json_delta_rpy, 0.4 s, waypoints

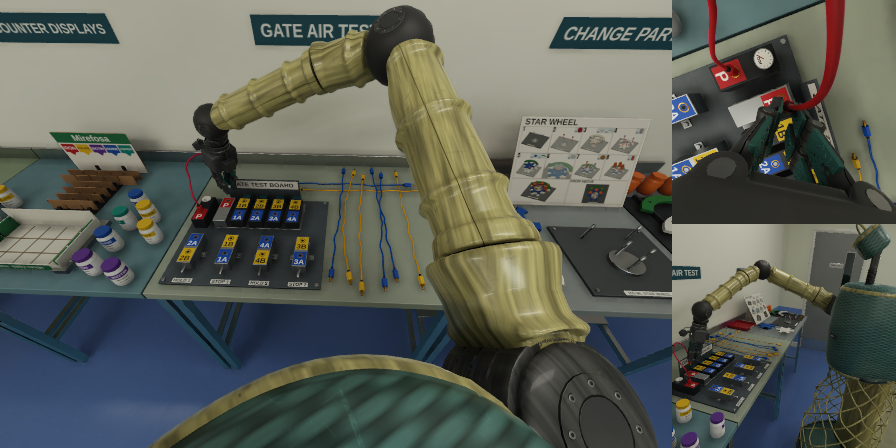R 900 -83 129, 21 7 -98, 35 -94 1, 15. Base. Head -30 46. Camera 120 -40 670, 60 -35 -72, -50 -87 0

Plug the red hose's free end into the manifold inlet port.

{"arm": {"position": {"x": 0.9, "y": 2.7, "z": -24.1}, "rotation": {"roll": 1.9, "pitch": -5.3, "yaw": -2.8}, "grip": 0.00}, "head": {"pan": 0.2, "tilt": -0.1}}
